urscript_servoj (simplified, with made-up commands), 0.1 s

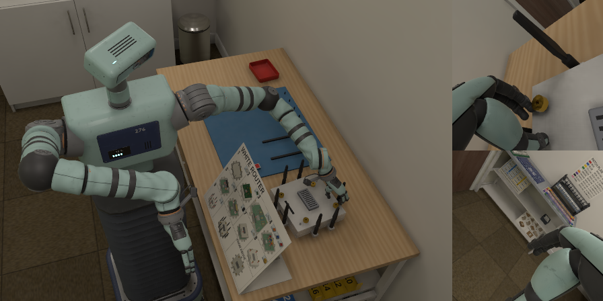R joints 124 33 -101 99 -120 77 -105, 476 42 349, 0 0 -100, 100 0 0, 81, tips 13 -10 103, 18 89 104, 3 90 105. L joints -19 69 6 85 58 -50 48, 313 672 66, -7 9 -99, -82 -57 0, 30, tips 13 -18 104, 18 -61 105, 3 -60 105. Torso joints 322. Base. Camera 1042 -99 1405, -61 27 -74, 38 92 2
right: servoj([2.1593, 0.5679, -1.7657, 1.7317, -2.0976, 1.3408, -1.8331])
right: rq_move(0)
right: set_thumb([0.013, -0.010, 0.103])
right: set_index([0.018, 0.089, 0.104])
right: set_middle([0.003, 0.090, 0.105])
left: servoj([-0.3398, 1.2036, 0.1006, 1.4889, 1.0059, -0.8645, 0.8449])
left: rq_move(161)
left: set_thumb([0.013, -0.018, 0.104])
left: set_index([0.018, -0.061, 0.105])
left: set_middle([0.003, -0.060, 0.105])
set_torso([0.322])
set_base([0.000, 0.000, 0.0000])

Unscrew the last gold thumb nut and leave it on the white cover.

right: servoj([2.1568, 0.5664, -1.7664, 1.7259, -2.0964, 1.3390, -1.8371])
left: servoj([-0.2503, 1.2015, 0.0545, 1.4248, 1.0257, -0.8791, 0.8153])
left: rq_move(162)
left: set_thumb([0.013, -0.019, 0.105])
left: set_index([0.018, -0.059, 0.105])
set_base([0.000, 0.000, -0.0001])
